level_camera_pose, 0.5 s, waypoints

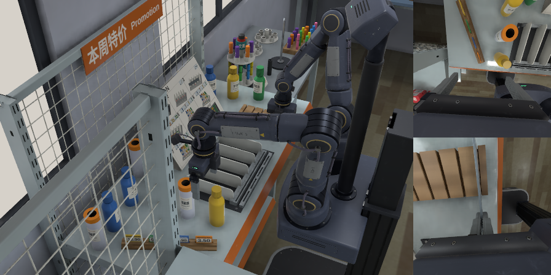R 283 1220 1546, 0 100 0, 90 0 -43, 3. L -25 991 994, 0 100 0, 43 0 90, 110. Base. Camera 1278, -1 64 77, 100 2 0
R571805636500600500590500457003 L494748499500600500543500590110 B500500500

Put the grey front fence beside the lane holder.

R565791613501600499590499457000 L483772497500600500524500597051
